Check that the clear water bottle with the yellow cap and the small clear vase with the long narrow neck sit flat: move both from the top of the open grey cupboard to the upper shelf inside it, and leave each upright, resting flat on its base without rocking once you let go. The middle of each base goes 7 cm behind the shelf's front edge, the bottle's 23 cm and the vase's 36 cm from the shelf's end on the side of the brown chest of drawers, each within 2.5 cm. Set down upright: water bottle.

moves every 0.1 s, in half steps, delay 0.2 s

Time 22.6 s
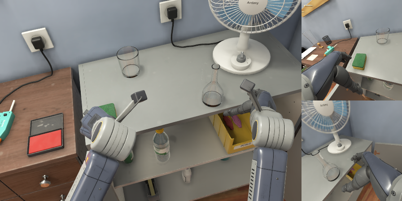C548 R549651375458570558581500558088t515495624i524599625m507598625r490540566l478539560e528658267 L456644357510593535576515437096t515512623i521394624m504394625r487393622l472396602e430639267

R504502497
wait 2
R494504508
R486510520
R479516532498500499500
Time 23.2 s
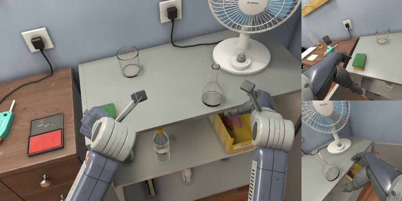C548 R549652375458570558581500558088t515495624i524599625m507598625r490540566l478539560e528659267 L456644357510593535576515437096t515512623i521394624m504394625r487393622l472396602e430639267

R472520542
R465524552e503506530
R461526554501500498500e503504533
R467522548
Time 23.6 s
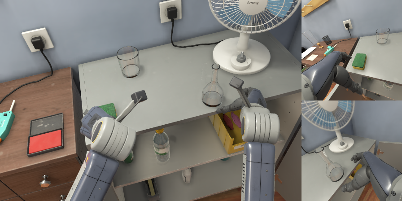C548 R545654381459571557581500558088t515495624i524599625m507598625r490540566l478539560e528660272 L456644357510593535576515437096t515512623i521394624m504394625r487393622l472396602e430639267

R474516538
R481510529
R486506520
R495502511
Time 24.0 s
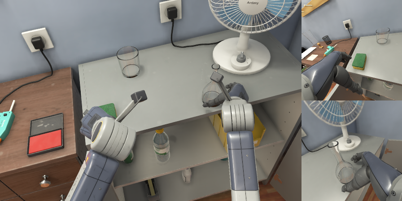C548 R536660393460571557581499558088t515495624i524599625m507598625r490540566l478539560e529661278 L456644357510593535576515437096t515512623i521394624m504394625r487393622l472396602e430639267

hold
hold
hold
R501498498
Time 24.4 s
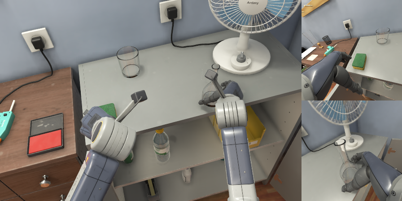C548 R534661396459571557581500558088t515495624i524599625m507598625r490540566l478539560e530662281 L456644357510593535576515437096t515512623i521394624m504394625r487393622l472396602e430639267

Rt500504500i500496500m500496500
Rt500505500i500495500m500495500
Ri500495500m500495500
Rt500504500i500495500m500495500
Rt500504500i500495500m500495500
Rt500505500i500495500m500495500
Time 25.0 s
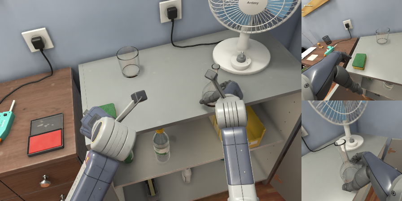C548 R534661396459571557581499558080t515499625i523594625m506595625r490540566l478539560e530662281 L456644357510593535576515437096t515512623i521394624m504394625r487393622l472396602e430639267

Rt500504500i500495500m500495500
Rt500504500i500495500m500495500
Rt500504500i500495500m500495500
Rt500499500i500495500m500495500
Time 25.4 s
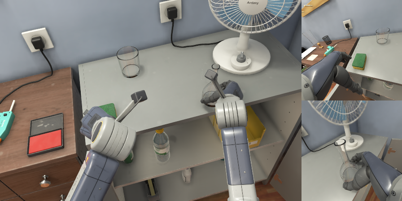C548 R534661396459571557581500558069t515504624i523588625m506588625r490540566l478539560e530662281 L456644357510593535576515437096t515512623i521394624m504394625r487393622l472396602e430639267

Ri500495500m500495500
Ri500495500m500501500
Ri500495500m500502500
Rt500504500i500499500m500498500
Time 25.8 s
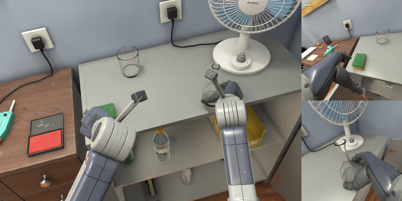C548 R534661396459571557581499558063t515504624i523582625m506583626r490540566l478539560e530662281 L456644357510593535576515437096t515512623i521394624m504394625r487393622l472396602e430639267

Rt500512500i500496500m500493499r500500498l501501498
Rt501520499i499493499m500489498r500500497
Rt501522499i499490499m500490498l501501497
Rt501522499i499488499m500488498r500500497l501500497
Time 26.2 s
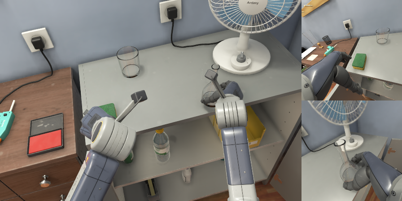C548 R534661396459571557581500558062t515505624i524580626m506582625r490540566l478539559e530662281 L456644357510593535576515437096t515512623i521394624m504394625r487393622l472396602e430639267

Rr500500497
Rt501522498i499488498l500500498
Ri499489498r500500497l500500498
R503496499
R502486496r500501497l500501498
R505474491
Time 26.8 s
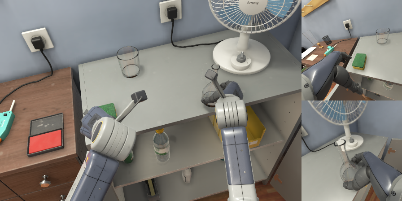C548 R534661396459571557581500558059t515506625i524579625m507581625r490540560l479540554e530662281 L456644357510593535576515437096t515512623i521394624m504394625r487393622l472396602e430639267

R508464475
R514462455r500501498l500501498e493486470
R518474433e492494449
R524490418500502500500e496508437
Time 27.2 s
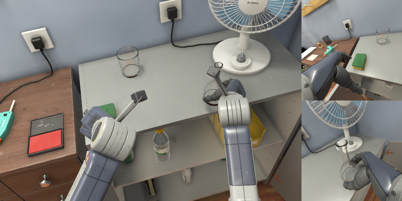C548 R535656393459571557581500558059t515506624i524579625m507581625r490541558l478541553e529660280 L456644357510593535576515437096t515512623i521394624m504394625r487393622l472396602e430639267

R521500419r499501499e501518440
R520500429e504516448
R515500447e504512457
R511500465500502500500
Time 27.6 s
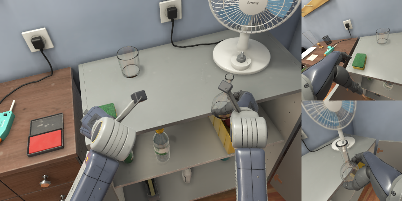C548 R539654376460571558582500557059t515506624i524579625m507581625r490542556l478542551e528661267 L456644357510593535576515437096t515512623i521394624m504394625r487393622l472396602e430639267

R506498483
R504498493
hold
hold
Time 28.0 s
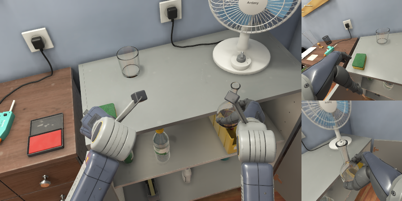C548 R541654370460571558582499557059t515506624i524579625m507581625r490542556l478542551e529663260 L456644357510593535576515437096t515512623i521394624m504394625r487393622l472396602e430639267

R501514498
R498534499
R496558498
R495576497t503522499r500501500e519552480
R495592497e526560475
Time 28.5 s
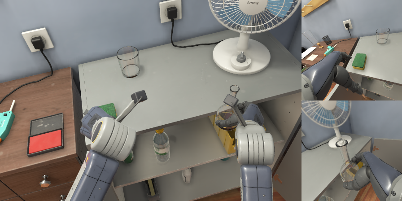C548 R540658369460571558582500557059t515506624i524579625m507581625r490542556l478542551e530666259 L456644357510593535576515437096t515512623i521394624m504394625r487393622l472396602e430639267

R493602496e532566476
R494604495e537566476
R493604496e539562480
R493604496e542556483
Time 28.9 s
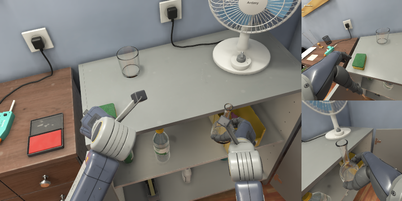C548 R538678369460571558582499557059t516506625i524579625m507580625r490543556l478542551e536679254 L456644357510593535576515437096t515512623i521394624m504394625r487393622l472396602e430639267

R491606495e544552484
R491604495500502500500e542548488
R493604496e541544494
R491604500e538538499
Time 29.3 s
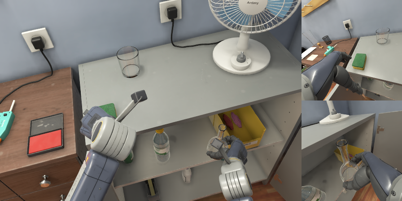C548 R536701369460571558582499557059t516506625i524579625m507580625r490543556l478542551e545692250 L456644357510593535576515437096t515512623i521394624m504394625r487393622l472396602e430639267

R488602505t501523498e531532509
R481596524
R475582546
R468556569
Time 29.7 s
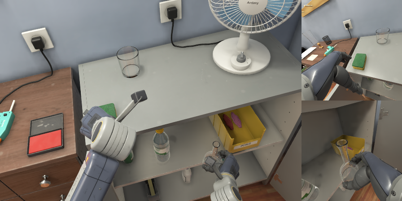C548 R534725369461571559583499556059t516506625i524579625m507580625r490543556l478542551e554701249 L456644357510593535576515437096t515512623i521394624m504394625r487393622l472396602e430639267

R461532586
R459512594499502502500e459466603
R463504596e469460605
R470508581e488470595
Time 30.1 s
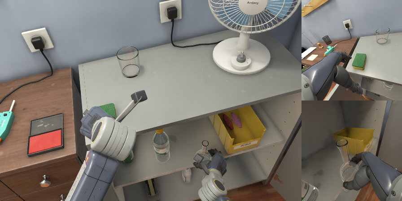C548 R528739381461571558583499556059t516506625i524579625m507580625r490543556l478542551e551702264 L456644357510593535576515437096t515512623i521394624m504394625r487393622l472396602e430639267

R481520560e505482579
R488524537e511492555
R497522519e511498535
R501510507e507500517
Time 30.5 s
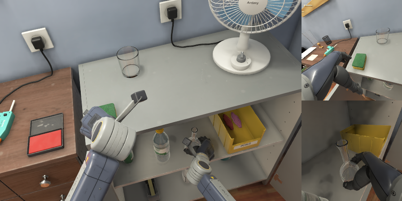C548 R519744400461571558583500555059t516506625i524579625m507580625r490543556l478542551e548695285 L456644357510593535576515437096t515512623i521394624m504394625r487393622l472396602e430639267

R502500501e503498508
Re501498503
hold
hold
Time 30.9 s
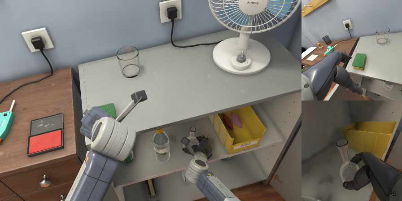C548 R519747403461571558583500555059t516506625i524579625m507580625r490543556l478542551e549695289 L456644357510593535576515437096t515512623i521394624m504394625r487393622l472396602e430639267

hold
R500494500
hold
hold
hold
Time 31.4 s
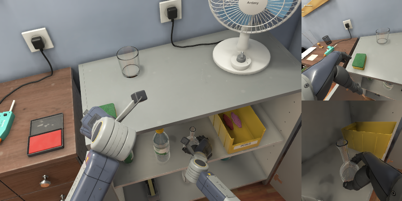C548 R519747403461571559583500555059t516506625i524579625m507580625r490543556l478542551e549695289 L456644357510593535576515437096t515512623i521394624m504394625r487393622l472396602e430639267

R503498499
R503502499
R503504499
R501504498
R501504498
R503504499
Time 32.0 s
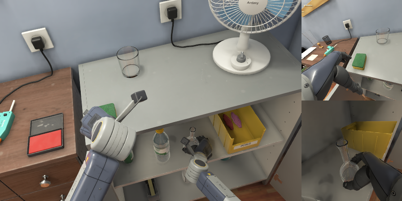C548 R519748403461571558583500555059t516506625i524579625m507580625r490543556l478542551e550695289 L456644357510593535576515437096t515512623i521394624m504394625r487393622l472396602e430639267

R503504499
R501504498
R501506498
R501508498
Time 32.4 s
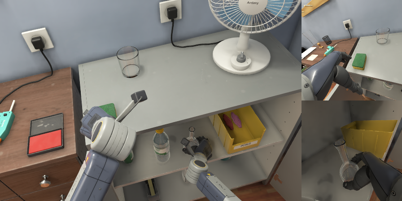C548 R519749403461571559583500555059t516506625i524579625m507580625r490543556l478542551e550696290 L456644357510593535576515437096t515512623i521394624m504394625r487393622l472396602e430639267

R504510497
R503498499
Rt499522498m499490498
R503498499500500500500
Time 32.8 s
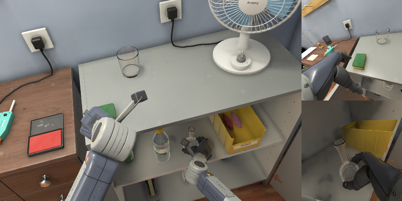C548 R519749403461571559583500555059t517506625i524579625m507580625r490543556l478542551e551696290 L456644357510593535576515437096t515512623i521394624m504394625r487393622l472396602e430639267

hold
R501500498
hold
Rt500514500i499494500m500494499
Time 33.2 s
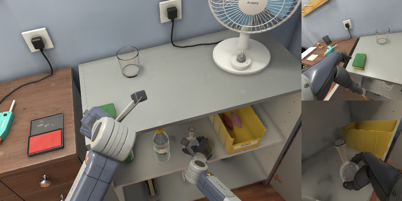C548 R519749403461571559583500555059t516506624i524579625m506580625r490543556l478542551e550696290 L456644357510593535576515437096t515512623i521394624m504394625r487393622l472396602e430639267

Rt500502500i500499500m500499500
Rt500499500i500501500m500501500
R503500499t500498500i500502500m500502500
Rt500497500i500504500m500504500
Rt499495500i500509500m500509500r500499501l500499501
Rt499488500i500517500m500516500r500500503
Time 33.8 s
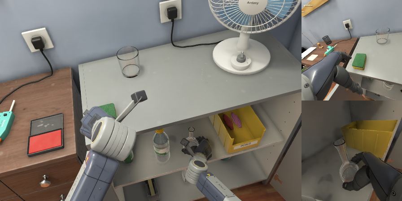C548 R519749403461571559583500555064t516503624i524581625m506582625r490543556l478542551e550696290 L456644357510593535576515437096t515512623i521394624m504394625r487393622l472396602e430639267

Rt499492500r500499504l501498505
Rt500497500r500498507l501499504
Rt500502500l501498504
R503494495t500502500r500499504l500500504
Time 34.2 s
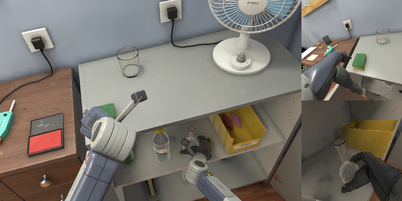C548 R519749403461571559583500555090t515493624i524597626m507598626r490542559l478540554e551696290 L456644357510593535576515437096t515512623i521394624m504394625r487393622l472396602e430639267

R509488487r500500502l500500504
R513482475r500500502
R518474464
R523470451
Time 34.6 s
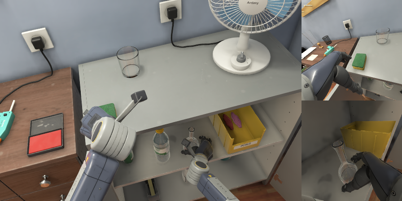C548 R520748401461571559583500555089t515495624i524598626m507599625r490540565l478539559e550696288 L456644357510593535576515437096t515512623i521394624m504394625r487393622l472396602e430639267

R529470434e502516420
R531472421e510518413
R532480415e525524412
R532486415e534526419
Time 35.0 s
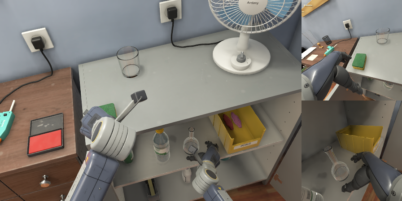C548 R525742389461571559583500556089t515495624i524598626m507599625r490540566l478539560e550700273 L456644357510593535576515437096t515512623i521394624m504394625r487393622l472396602e430639267

R528488422e538522430
R524490436e536516446
R516494454
R510498471
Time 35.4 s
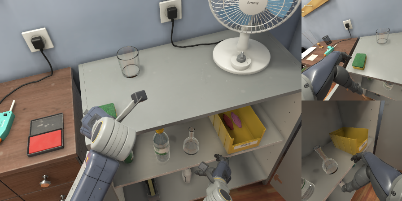C548 R531738372461571559583500556089t515495624i524598626m507599625r490540566l478539560e557705255 L456644357510593535576515437096t515512623i521394624m504394625r487393622l472396602e430639267

R505498487
hold
R501500498
hold
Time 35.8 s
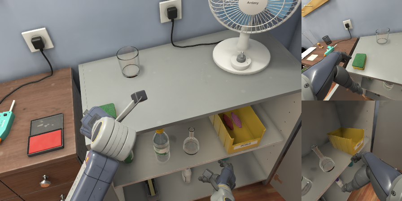C548 R533738366461571559583500555089t515495624i524598626m507599625r490540566l478539560e562707249 L456644357510593535576515437096t515512623i521394624m504394625r487393622l472396602e430639267

hold
hold
hold
hold
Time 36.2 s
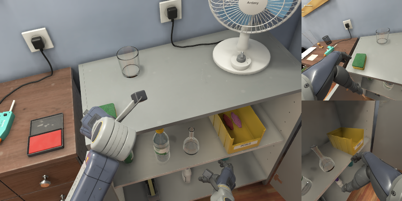C548 R533738366461571559583500555089t515495624i524598626m507599625r490540566l478539560e562707249 L456644357510593535576515437096t515512623i521394624m504394625r487393622l472396602e430639267

hold
hold
hold
hold
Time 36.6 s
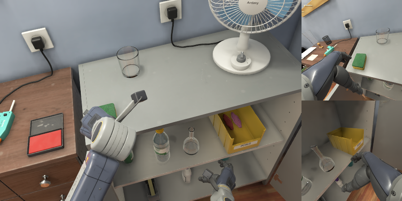C548 R533738366461571559583500555089t515495624i524598626m507599625r490540566l478539560e562707249 L456644357510593535576515437096t515512623i521394624m504394625r487393622l472396602e430639267

done
